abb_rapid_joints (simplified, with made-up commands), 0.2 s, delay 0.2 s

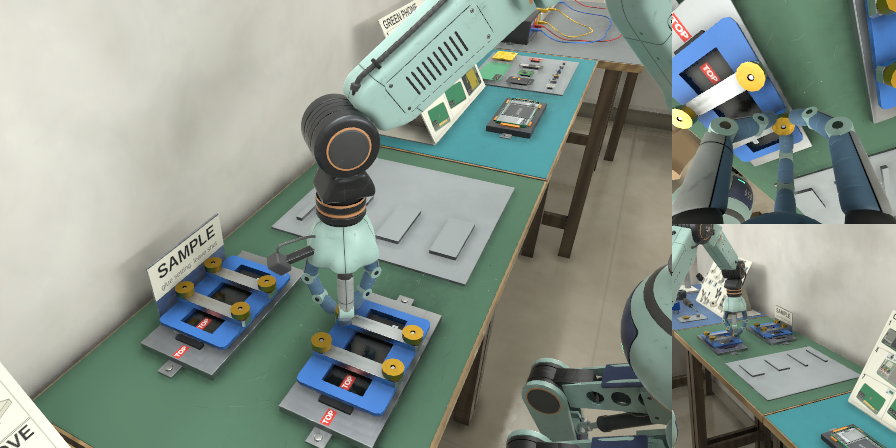R joints -39 27 93 -9 51 102, 396 324 52, 0 0 -100, 53 -85 0, 20, tips 0 -18 145, 16 6 145, -15 12 146. Torso joints 146. Base. Camera 137 805 554, 40 -73 -56, -88 -47 -2
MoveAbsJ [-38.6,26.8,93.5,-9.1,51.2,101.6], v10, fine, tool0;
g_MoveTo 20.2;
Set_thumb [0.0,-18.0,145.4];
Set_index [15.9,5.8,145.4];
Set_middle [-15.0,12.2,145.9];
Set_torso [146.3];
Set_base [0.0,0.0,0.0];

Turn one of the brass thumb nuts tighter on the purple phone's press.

MoveAbsJ [-38.6,26.5,93.7,-9.1,51.3,101.0], v10, fine, tool0;
g_MoveTo 6.8;
Set_thumb [0.0,-16.3,144.5];
Set_index [12.2,6.9,144.2];
Set_middle [-14.3,8.2,144.4];
Set_base [-0.2,-0.1,0.0];
